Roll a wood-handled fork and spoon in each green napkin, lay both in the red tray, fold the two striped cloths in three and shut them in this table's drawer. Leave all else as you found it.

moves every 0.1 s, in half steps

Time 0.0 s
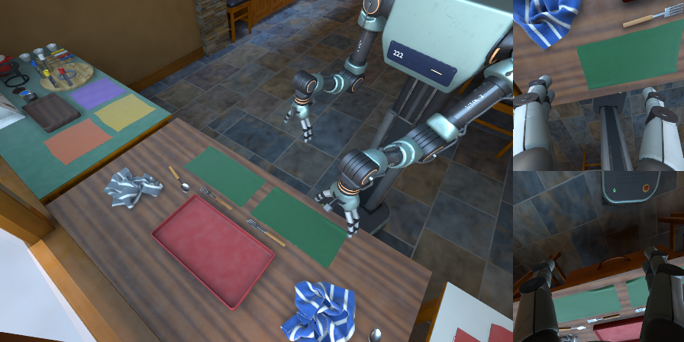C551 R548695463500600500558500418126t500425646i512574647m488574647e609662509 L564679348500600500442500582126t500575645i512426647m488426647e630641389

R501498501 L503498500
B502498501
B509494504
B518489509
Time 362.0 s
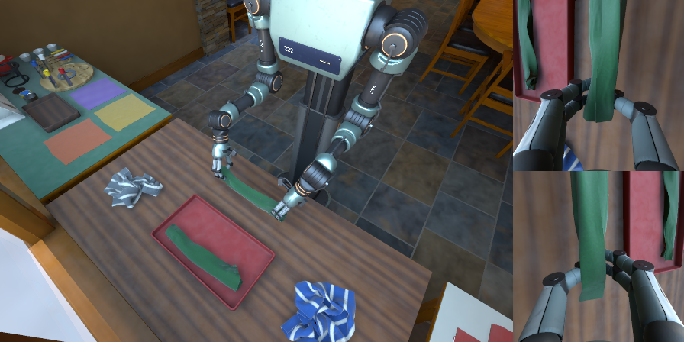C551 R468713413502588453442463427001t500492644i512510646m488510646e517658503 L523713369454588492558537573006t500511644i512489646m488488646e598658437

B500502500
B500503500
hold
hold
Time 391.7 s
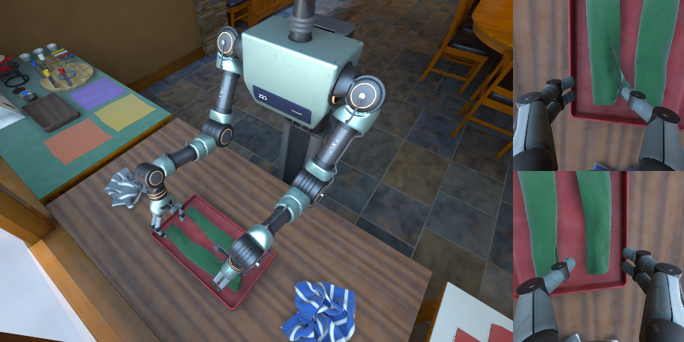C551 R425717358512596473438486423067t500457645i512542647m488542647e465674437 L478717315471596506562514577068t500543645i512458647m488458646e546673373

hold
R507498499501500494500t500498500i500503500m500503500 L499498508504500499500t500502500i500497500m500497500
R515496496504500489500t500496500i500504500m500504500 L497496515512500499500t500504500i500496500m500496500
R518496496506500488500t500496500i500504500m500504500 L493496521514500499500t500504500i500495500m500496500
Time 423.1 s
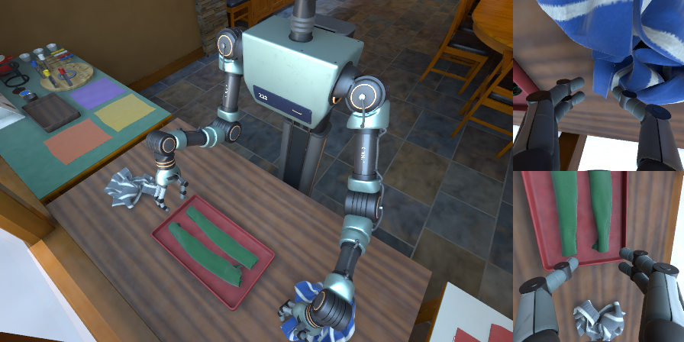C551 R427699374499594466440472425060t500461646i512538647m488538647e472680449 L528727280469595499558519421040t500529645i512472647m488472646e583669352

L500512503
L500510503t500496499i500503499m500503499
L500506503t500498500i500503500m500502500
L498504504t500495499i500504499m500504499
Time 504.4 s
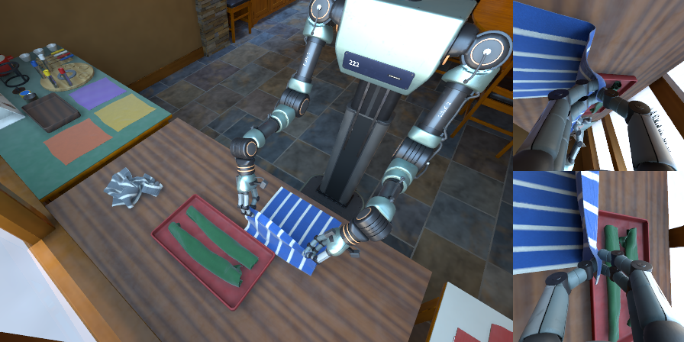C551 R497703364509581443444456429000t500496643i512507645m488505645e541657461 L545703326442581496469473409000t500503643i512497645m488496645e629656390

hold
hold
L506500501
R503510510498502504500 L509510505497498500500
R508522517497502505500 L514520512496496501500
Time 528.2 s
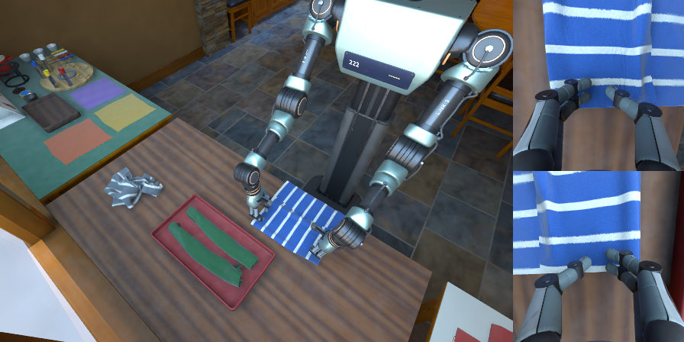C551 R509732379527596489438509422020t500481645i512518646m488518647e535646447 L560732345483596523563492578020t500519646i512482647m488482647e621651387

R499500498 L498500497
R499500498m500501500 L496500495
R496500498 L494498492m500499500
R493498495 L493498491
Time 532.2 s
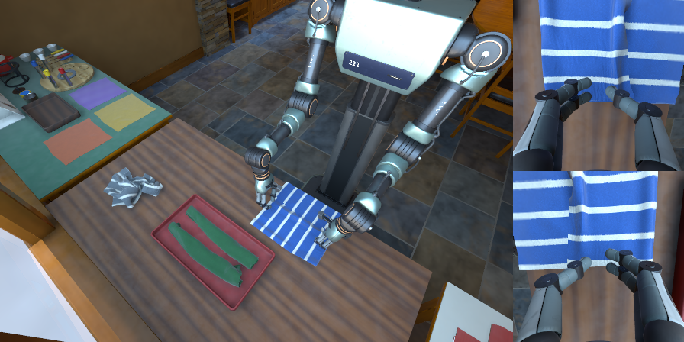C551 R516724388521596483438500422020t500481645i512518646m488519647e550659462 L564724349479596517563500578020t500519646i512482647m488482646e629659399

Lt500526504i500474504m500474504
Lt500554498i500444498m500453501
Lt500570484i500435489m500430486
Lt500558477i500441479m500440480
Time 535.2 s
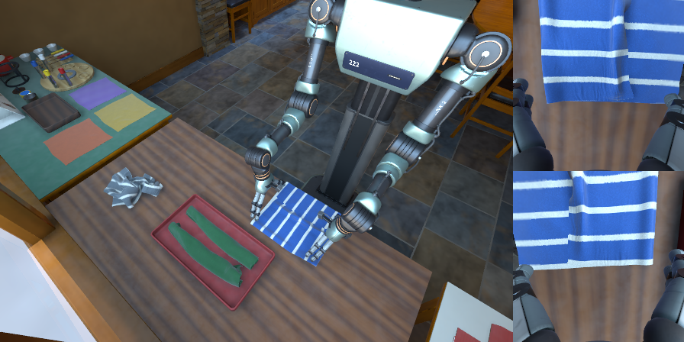C551 R516724388521596483438500422126t500403630i512597632m488597632e550659462 L564724350479596517563500578126t500598630i512403632m488403632e629659399

hold
hold
R500500500 L500498500
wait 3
Rt500503503i500496502m500495503 Lt500495504i500504502m500505502
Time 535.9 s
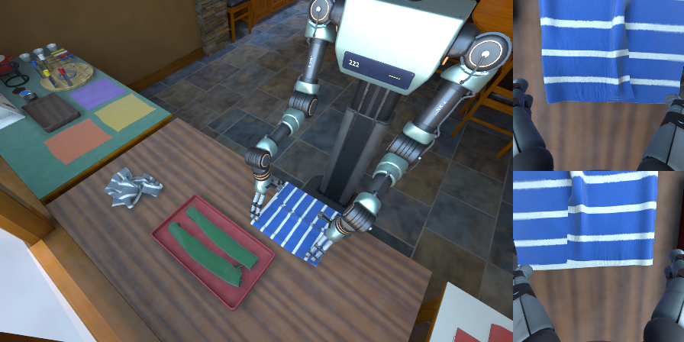C551 R516724388521596483438500422126t500402629i512598632m488598632e550659462 L564724349479596517563500578126t500598629i512403632m488403632e628659399

Rt500504504i500495503m500494503 Lt500494505i500505503m500505503
Rt500504504i500495503m500494503 Li500505503m500506503
Rt500505504i500495503m500495503 Lt500495504i500505503m500505504
Rt500505504m500496503 Lt500496503i500504503
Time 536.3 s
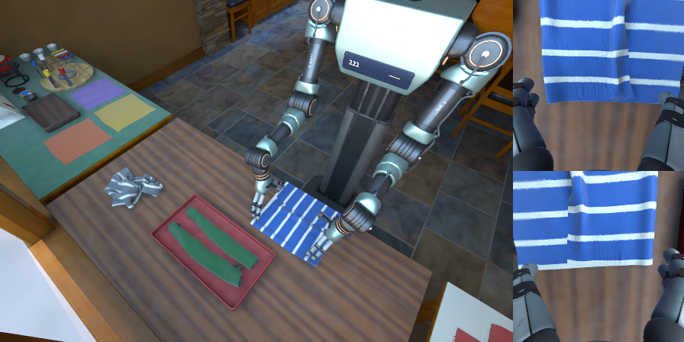C551 R516724388521596483438500422126t500408634i512591635m488591635e550659462 L564724349479596517563500578126t500591635i512409635m488409636e628659399

Ri500496502 Li500504503m500503503
Ri500497502m500499501 Lt500496502i500504502m500503501
Rt500507504i500493504m500496502 Lt500499501i500502501m500501501
Rt500501500i500499501m500499501
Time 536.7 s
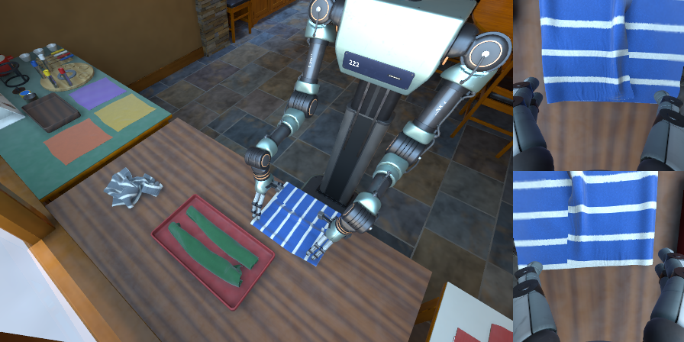C551 R516724388521596483438500422126t500413638i512586638m488587638e550659462 L564724349479596517563500578126t500588637i512413638m488412638e628659399

hold
hold
hold
Rt500502502i500496503m500496503 Lt500495503i500503502m500507504
Rt500508506m500495503 Lt500494504i500504503m500508505
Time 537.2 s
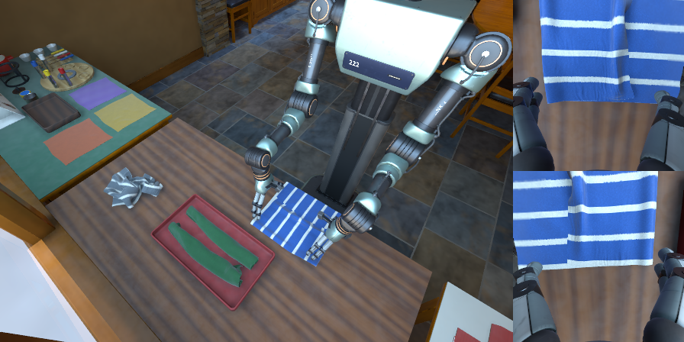C551 R516724388521596483438500422126t500411636i512588638m488588638e550659462 L564724349479596517563500578126t500589637i512412638m488412638e628659399

Rt500508506i500495503m500495504
Rt500504503i500495503m500495503 Lt500496503i500504503m500505503
Rt500503502i500495503m500495503 Lt500496503i500504503
Lt500497502i500504503
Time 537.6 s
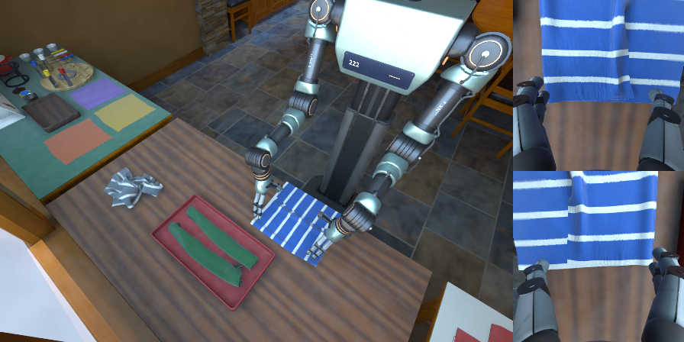C551 R516724388521596483438500422126t500418642i512581642m488581642e550659462 L564724349479596517563500578126t500582642i512417642m488420643e628659399

Rt500505502i500498501m500496502 Li500502501m500503502
Rt500501500i500499501m500499501 Lt500493503i500505503m500506503
Rt500505502i500497502m500496502 Lt500499500i500502501m500500499
Rt500498499i500500501m500501500 Lt500501500m500498499
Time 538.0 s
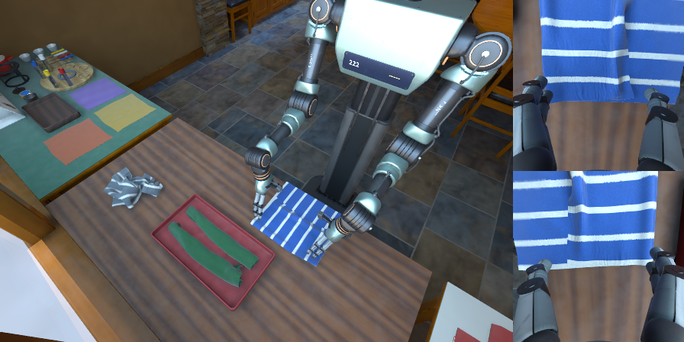C551 R516724388521596483438500422126t500422643i512579644m488578644e550659462 L564724349479596517563500578126t500577644i512422644m488424645e628659399

hold
Lt500502499
hold
Rt500505503i500492503m500494503 Lt500493502i500504502m500505502
Rt500506503i500491502m500493502 Lt500492503i500505503m500506503
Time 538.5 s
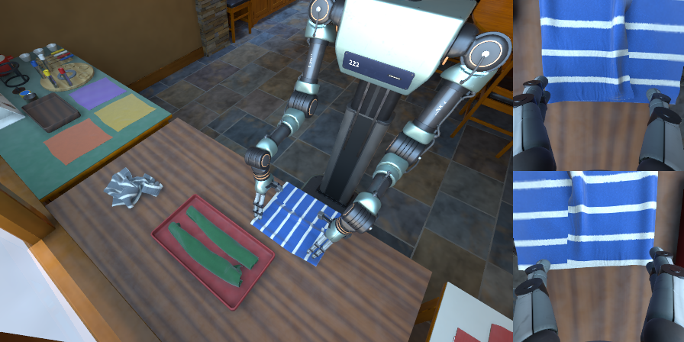C551 R516724388521596483438500422126t500420643i512579644m488579644e550659462 L564724349479596517563500578126t500580643i512421644m488421644e628659399

Rm500493502 Lt500494502
Rt500503501i500495501m500495501 Lt500498501i500505501m500504501
Ri500498500m500497500 Li500506500m500504500
Rt500502500 Lm500505500
Rt500503500 Lt500499500i500499500m500501500
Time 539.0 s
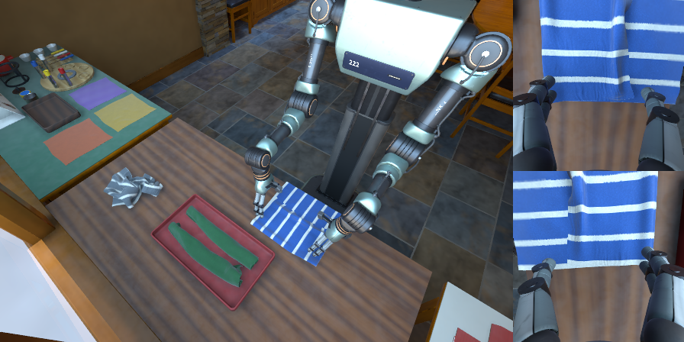C551 R516724388521596483438500422125t500427646i512569647m488569647e550659462 L564724349479596517563500578125t500573646i512431647m488430647e628659399

Rt500505501i500496501m500497501 Lt500493502i500503502m500504502
Rt500502500i500501500m500499500 Lt500497500i500501500m500501500
Ri500501500 Lt500497501i500505501m500505501
Lt500493502i500508501m500508501
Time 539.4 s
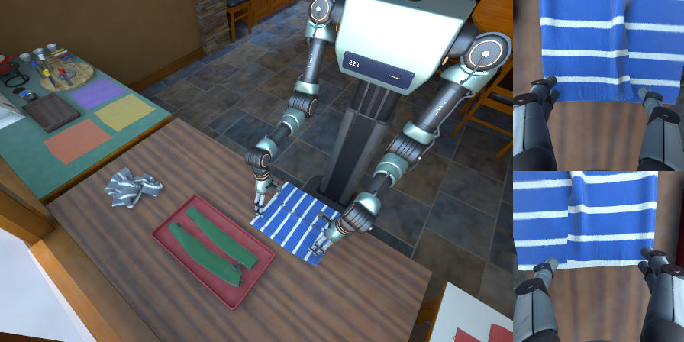C551 R516724388521596483438500422121t500430646i512569647m488568647e550659462 L564724349479596517563500578118t500569647i512433647m488434647e628659399

Rm500501500 Lt500501499i500498499m500498499
hold
L502500503t500505498
R502508503 L506510508498500501500
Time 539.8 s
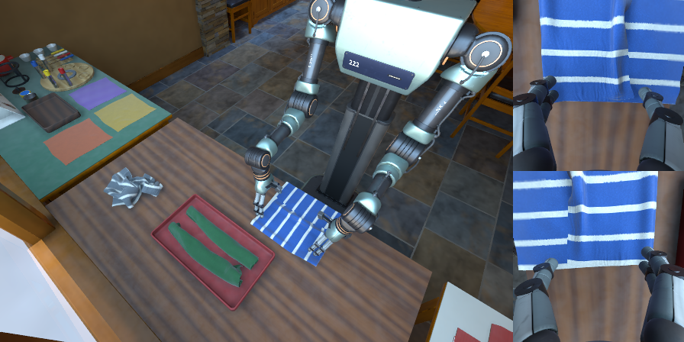C551 R516724388521596483438500422122t500430646i512569647m488569647e550659462 L564724349479596517563500578121t500569646i512432647m488432647e628659399

R505518506497500500500 L513518513497500502500
R506522508496500501500 L515522516497500502500
R503520508495502504500 L514520514495500504500
R504516505495502504500 L509518511
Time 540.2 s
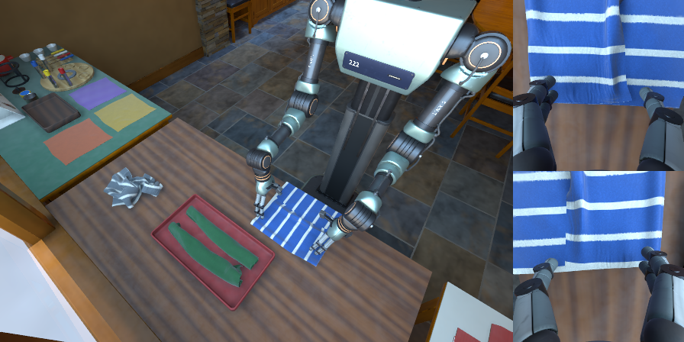C551 R516729389519596480437497422122t500430646i512569647m488569647e551660464 L566729352477596514563504578122t500570646i512431646m488431646e631661403

R502514503 L506516508497498502500
R501512502498500501500 L502512503
R500510500 L502510503
R501508502 L500506500
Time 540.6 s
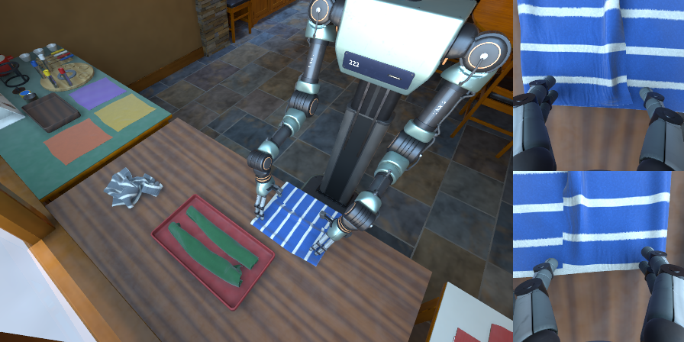C551 R516732389519596479437496422122t500430646i512569647m488569647e551661465 L567732353476596513562505578122t500570646i512431646m488431646e632661404

R501506502 L501506502
R501504502 L501504502
Rt500498500i500501500m500501500 L501502502t500501500i500498500m500498500
hold
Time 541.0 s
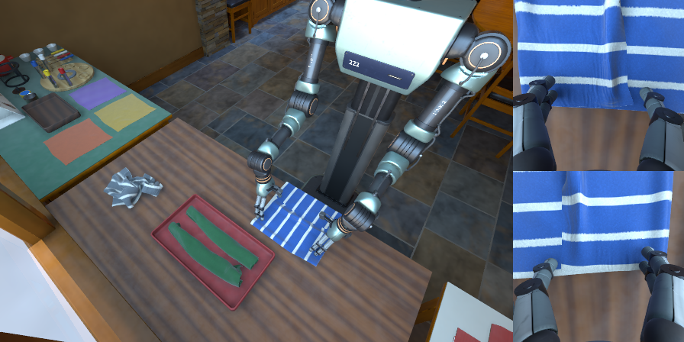C551 R516733389519596479437496422123t500429646i512570647m488570647e551660464 L567733353476596513562505578124t500571645i512430646m488430646e632661404

R501502502t500497500i500502500m500502500 L500502500t500503500i500497500m500497500
R500502500 L499502498t500503500
R499500498t500497500i500502500m500502500 Lt500504499i500498500m500498500
L502500499t500503499
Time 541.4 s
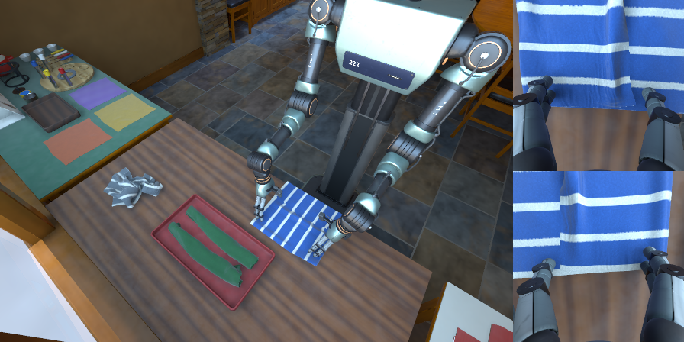C551 R516733388519596480437496422126t500426646i512572647m488572647e550660464 L566733352476596514562504578126t500575645i512427646m488427646e632661403

R500500500t500497499i500502500m500502500 L500500497t500504499i500497500m500497500
R500500500 L499500498t500504499
R499500498t500497499i500502500m500502500 L499500498t500504499i500497499m500497499
Ri500502499m500502499 L499500498t500503499
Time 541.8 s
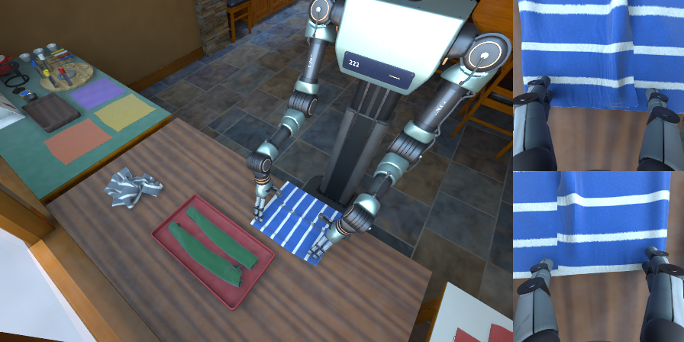C551 R516733388519596480437496422126t500423645i512574646m488574647e550660463 L566733351476596514562504578126t500580644i512424646m488424646e631661402

R499500498t500497499i500502499m500502499 L499500498t500503498i500498498m500498498
Rt500498499m500502499 L499502498t500502498i500498498m500498498
R500500500t500498498i500503499m500503499 L499502498
R500500500i500502499m500502499 L499500498t500502498i500497498m500497498
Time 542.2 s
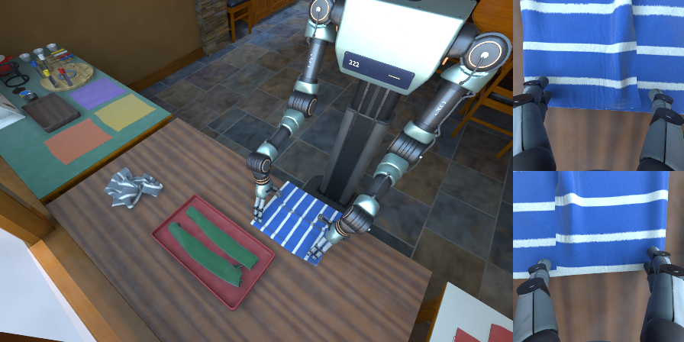C551 R515733387519596479437496422126t500421643i512577645m488577645e549660463 L565734351476596514562504578126t500583641i512422644m488422644e631660401

R499500498t500498497i500503498m500503498 L497500500t500502498i500496498m500496498
Rt500498498 L496500498t500501498
R499500498t500499499i500501499 L496500498t500501498i500496498m500496498
R500500497t500499500i500502499m500502499 L499500498t500500499
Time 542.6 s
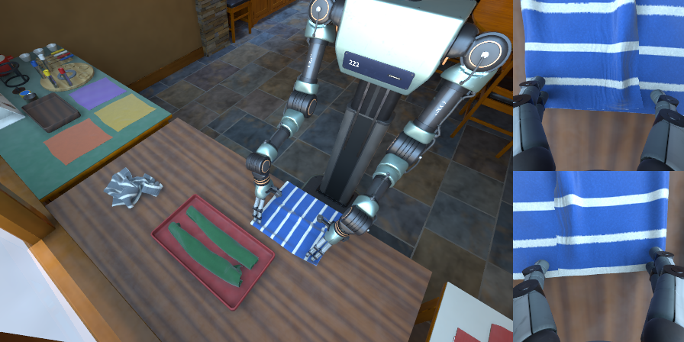C551 R515734387519596479437496422126t500418641i512578644m488578644e549659463 L564734350476596514562504578126t500584639i512418642m488418642e630660401

Rt500500501 L499500498t500501501
R502498499m500502499 L500500500500500500500t500504499i500501501m500501501
Lt500498502i500506503m500505503
Rt500501501 L501500502t500490504i500512505m500511505
